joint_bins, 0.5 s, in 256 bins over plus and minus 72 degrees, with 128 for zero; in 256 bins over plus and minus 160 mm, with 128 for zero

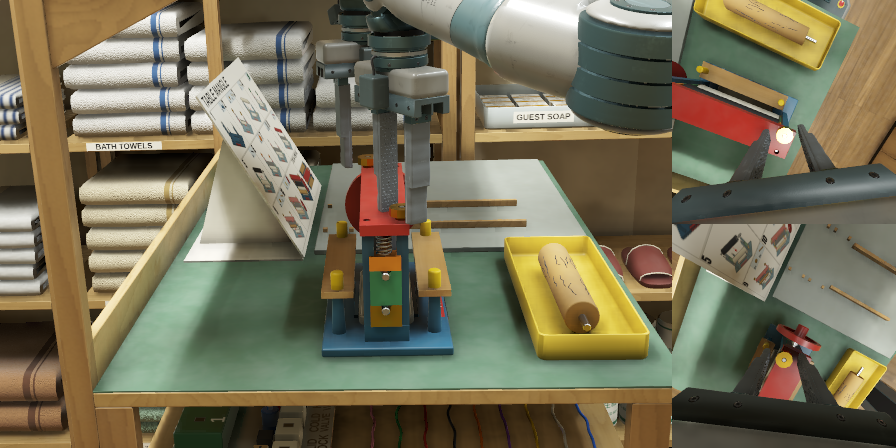R joints 97 18 -90 67 95 -94 117, 736 -111 185, 0 0 -100, -93 -37 0, 50. L joints 92 26 -81 84 90 -100 -87, 678 136 184, 0 0 -100, -57 82 0, 51. Torso joints 654. Base. Camera 638 1187 504, 11 -95 -31, -99 -10 -4

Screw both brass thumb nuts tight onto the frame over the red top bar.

133 130 131 131 131 122 130 100 133 128 130 128 132 123 129 101 128 128 128 128
